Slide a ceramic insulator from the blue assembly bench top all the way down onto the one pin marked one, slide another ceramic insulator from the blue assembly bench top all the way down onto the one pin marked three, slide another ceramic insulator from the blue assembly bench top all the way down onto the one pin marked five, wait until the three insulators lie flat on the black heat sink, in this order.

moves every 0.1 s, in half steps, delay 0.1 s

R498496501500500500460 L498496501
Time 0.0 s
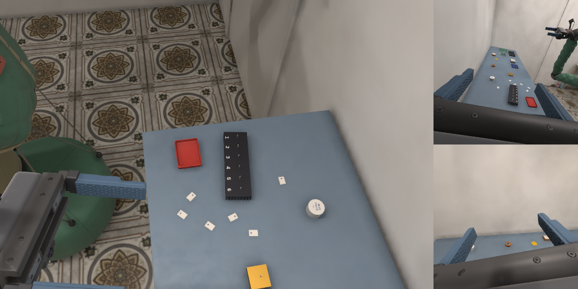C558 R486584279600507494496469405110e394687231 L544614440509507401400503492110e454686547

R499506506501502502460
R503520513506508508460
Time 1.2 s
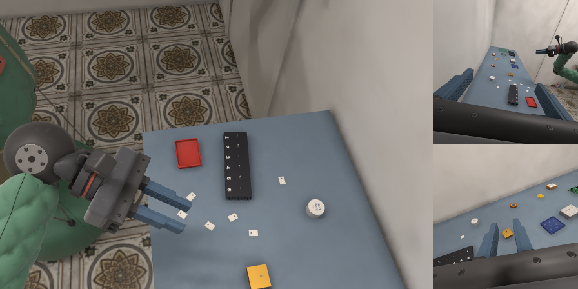C558 R497627300586542471474489404026e392672226 L544614440509507401400503492110e454686547

R519590546514514520500
R517576541512512517500
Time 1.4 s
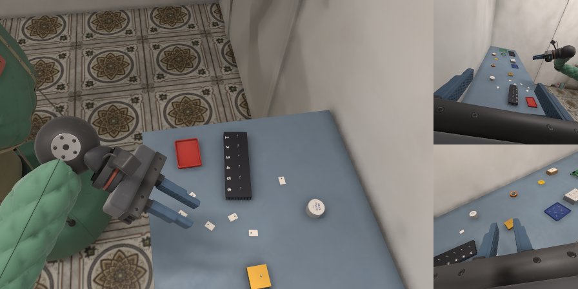C558 R500638305581549468468492406026e393661224 L544614440509507401400503492110e454686547

R514570534513512516500
R512566534511512515500
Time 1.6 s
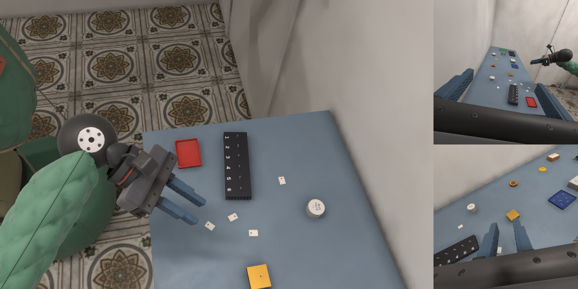C558 R502646309577555467464494407026e394647223 L544614440509507401400503492110e454686547

R514568534511512515500
R514566534511512515500
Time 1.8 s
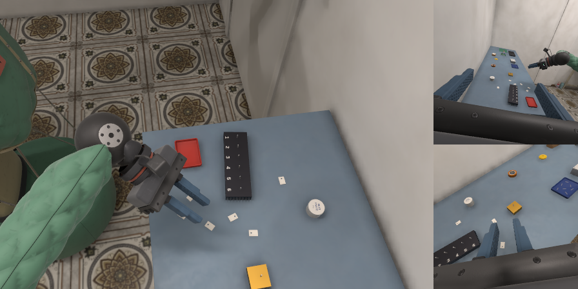C558 R504653312572560465460495409026e396630224 L544614440509507401400503492110e454686547

R515576532515514516500
R513590532516516518500
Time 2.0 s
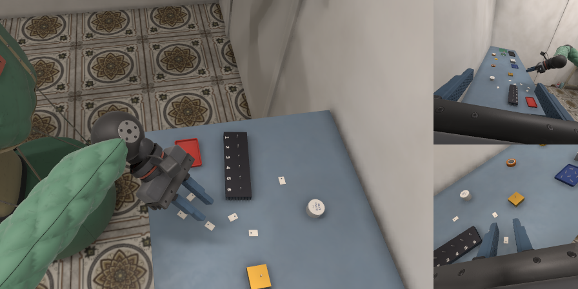C558 R505661316567565464456497410026e400614228 L544614441509507401400503492110e454686547

R509592523516516518500
R503582511516516520500
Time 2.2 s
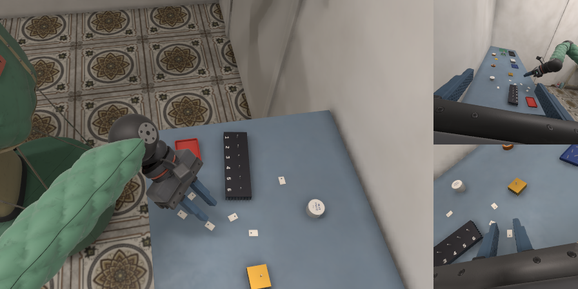C558 R507672319560572464450498413026e407604233 L544614440509507401400503492110e454686547

R497560503513514516500
R498540501510510511500
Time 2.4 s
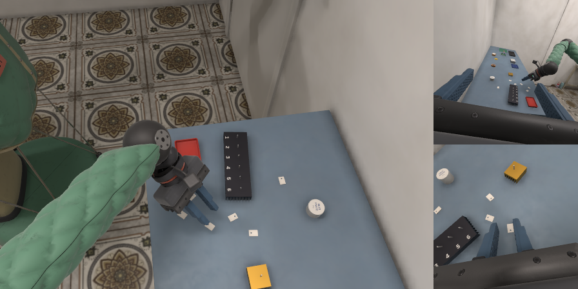C558 R508680319553577465445499416026e412601236 L545614440509507401400502492110e454686547

R496520501504506507500
R498504501
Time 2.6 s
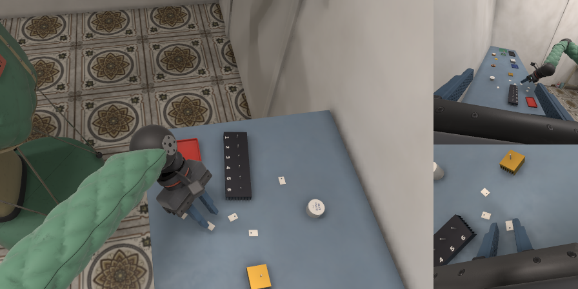C558 R507684319549580465442500418026e415601237 L544614440509507401400503492110e454686547

hold
hold
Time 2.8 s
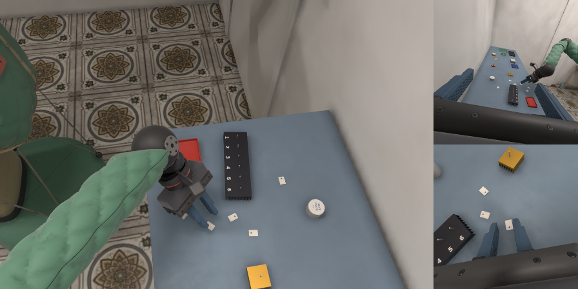C558 R507684320548580465442499418026e416600238 L544614441509507401400503492110e454686547

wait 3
R496492501
hold
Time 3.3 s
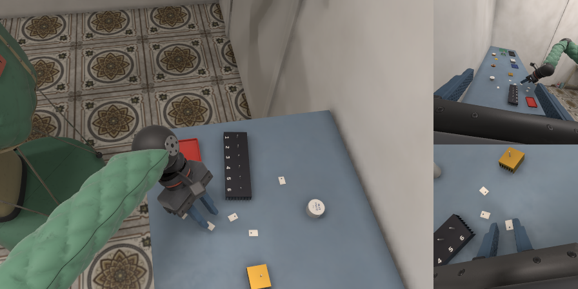C558 R507684319548580465442499418026e416600238 L544614440509507401400503492110e454686547

R496494499
hold
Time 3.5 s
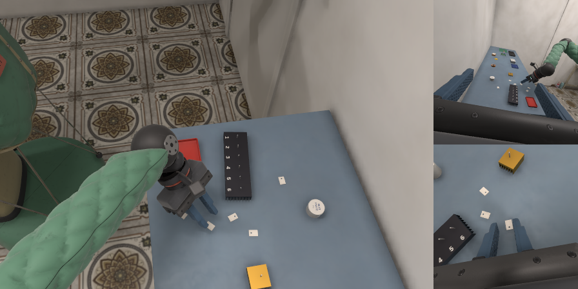C558 R507684319548580465442499418026e415601237 L544614440509507401400503492110e454686547

hold
R498498501
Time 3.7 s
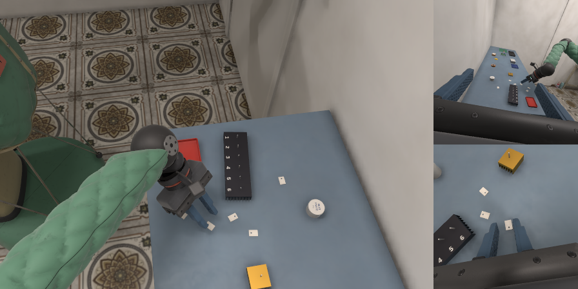C558 R507684319548580465442499418026e415601237 L544614440509507401400503492110e454686547

R498500500
R499504498
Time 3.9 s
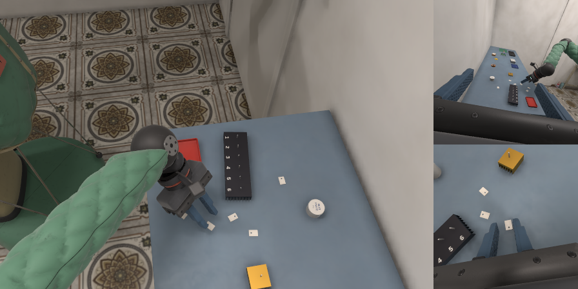C558 R507684319548580465442499418026e415601237 L544614440509507401400503492110e454686547

R499506496502502499500
R500508494
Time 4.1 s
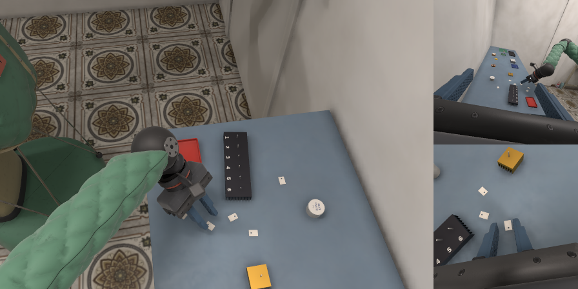C558 R507685319548580465442500419026e415601237 L544614440509507401400503492110e454686547

R500508494500502500500
R499506496
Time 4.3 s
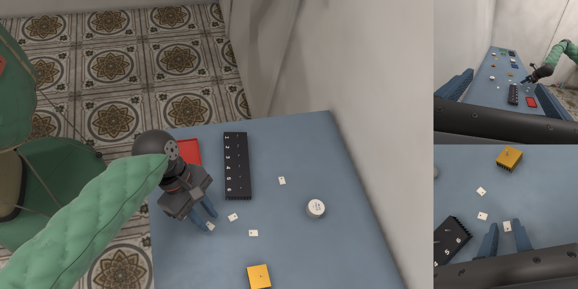C558 R507686318548581466441501419026e415603236 L544614440509507401400503492110e454686547

R500506498
R498506500
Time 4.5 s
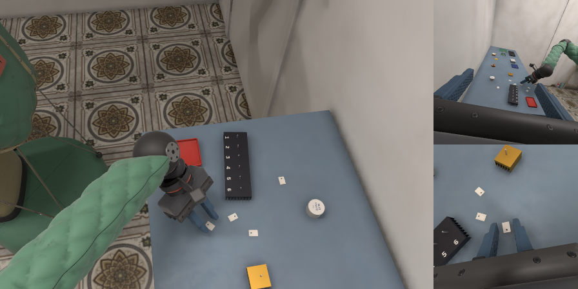C558 R508687318548581465441500419026e415603236 L544614440509507401400503492110e454686547

R498506500
R498506501
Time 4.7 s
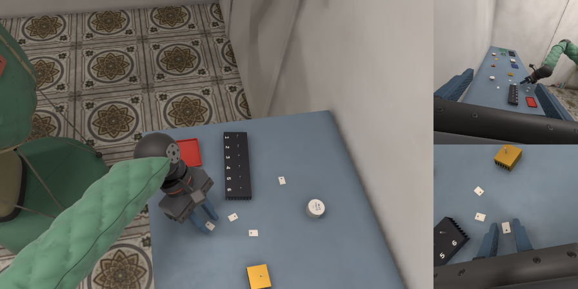C558 R508688317548581465441500419026e415603237 L544614440509507401400503492110e454686547

R498506501
R498504501
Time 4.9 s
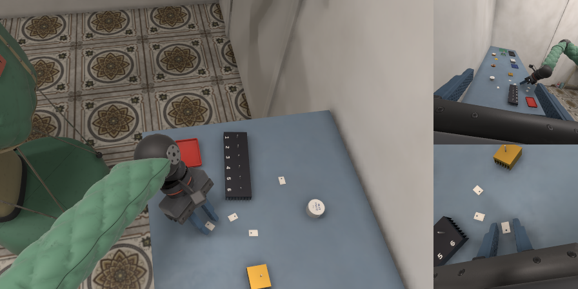C558 R508689317548581465441500419026e416603237 L544614440509507401400503492110e454686547

R498504500
R498504500
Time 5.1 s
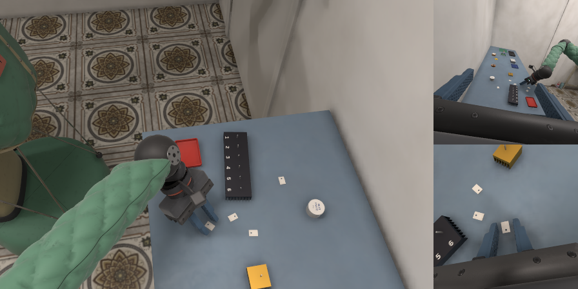C558 R508690318548581465441500419026e416603237 L544614440509507401400503492110e454686547

R498496501
hold
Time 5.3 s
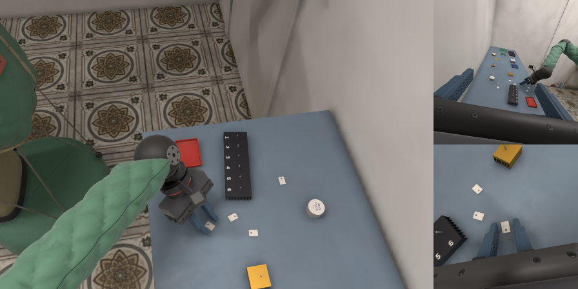C558 R508690318548580465441500419026e416603237 L544613441509507401400503492110e454686547

hold
hold
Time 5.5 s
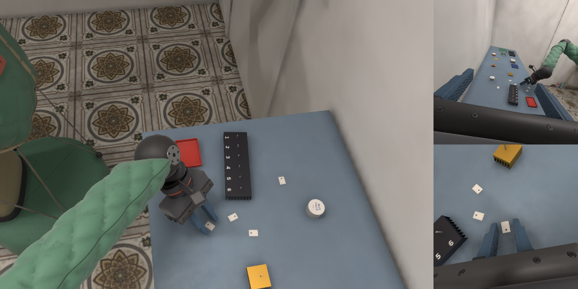C558 R508690318548581465441500419026e416603237 L544614440509507401400503492110e454686547

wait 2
R498496500500500500474
hold
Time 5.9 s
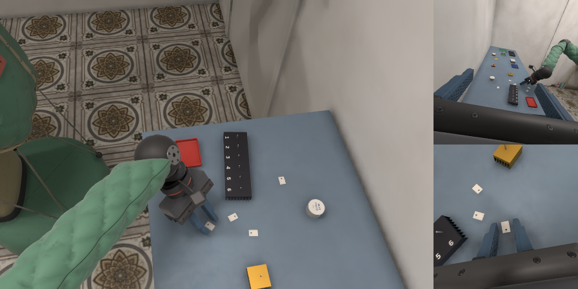C558 R508690318548581465441500419026e416603237 L544614440509507401400503492110e454686547

hold
hold
